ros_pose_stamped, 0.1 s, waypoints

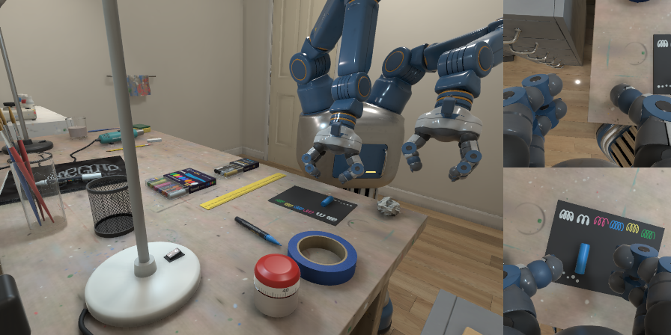R 498 -207 77, 40 -26 -88, -50 -87 3, 44, tips 0 -34 108, 15 32 109, -15 33 109. L 600 -32 137, 39 -31 -87, -62 -78 0, 44, tips 0 34 116, 15 -32 117, -15 -33 117. Camera 1102 -403 304, -94 2 -33, 2 100 2
right_pose: {position: {x: 0.4982, y: -0.2074, z: 0.0771}, orientation: {x: 0.937, y: -0.247, z: 0.234, w: 0.078}}
right_gripper: {position: 0.0440}
right_thumb: {thumb_x: 0.0000, thumb_y: -0.0339, thumb_z: 0.1077}
right_index: {index_x: 0.0153, index_y: 0.0325, index_z: 0.1092}
right_middle: {middle_x: -0.0149, middle_y: 0.0330, middle_z: 0.1094}
left_pose: {position: {x: 0.5997, y: -0.0324, z: 0.1374}, orientation: {x: 0.912, y: -0.317, z: 0.244, w: 0.086}}
left_gripper: {position: 0.0440}
left_thumb: {thumb_x: 0.0000, thumb_y: 0.0341, thumb_z: 0.1158}
left_index: {index_x: 0.0153, index_y: -0.0323, index_z: 0.1174}
left_middle: {middle_x: -0.0150, middle_y: -0.0326, middle_z: 0.1171}

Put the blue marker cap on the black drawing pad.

right_pose: {position: {x: 0.4861, y: -0.1876, z: 0.0735}, orientation: {x: 0.916, y: -0.306, z: 0.245, w: 0.085}}
right_gripper: {position: 0.0438}
right_thumb: {thumb_x: 0.0000, thumb_y: -0.0339, thumb_z: 0.1079}
right_index: {index_x: 0.0153, index_y: 0.0331, index_z: 0.1090}
right_middle: {middle_x: -0.0149, middle_y: 0.0324, middle_z: 0.1087}
left_pose: {position: {x: 0.6002, y: -0.0330, z: 0.1375}, orientation: {x: 0.914, y: -0.316, z: 0.238, w: 0.085}}
left_thumb: {thumb_x: 0.0000, thumb_y: 0.0342, thumb_z: 0.1158}
left_index: {index_x: 0.0153, index_y: -0.0324, index_z: 0.1173}
left_middle: {middle_x: -0.0149, middle_y: -0.0327, middle_z: 0.1170}
